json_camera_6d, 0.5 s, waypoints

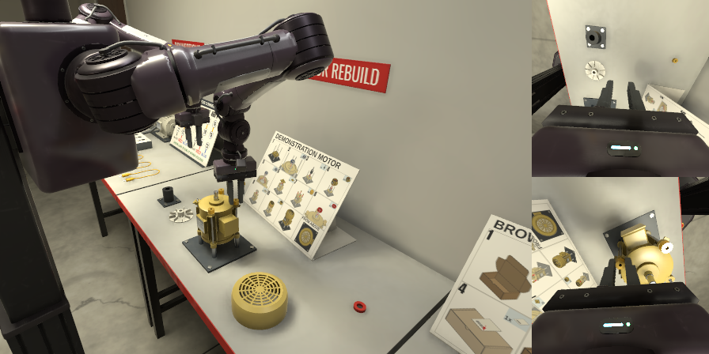R -87 64 920, -2 90 43, -94 14 -33, 17. L -257 -121 1152, -2 90 43, 78 -26 57, 26. Base. Camera 635, 2 -90 -43
{"right": {"position": [-0.087, 0.064, 0.920], "rotation": [0.354, 0.412, -0.840, -0.935, 0.138, -0.326], "gripper": 0.017}, "left": {"position": [-0.257, -0.121, 1.152], "rotation": [-0.626, -0.348, 0.698, 0.779, -0.259, 0.571], "gripper": 0.026}, "base": [0.000, 0.000, 0.000]}

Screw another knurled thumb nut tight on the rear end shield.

{"right": {"position": [-0.086, 0.065, 0.920], "rotation": [-0.723, 0.287, -0.629, -0.691, -0.324, 0.647], "gripper": 0.000}, "left": {"position": [-0.256, -0.121, 1.152], "rotation": [-0.626, -0.348, 0.698, 0.780, -0.258, 0.571], "gripper": 0.026}, "base": [0.000, 0.000, 0.000]}
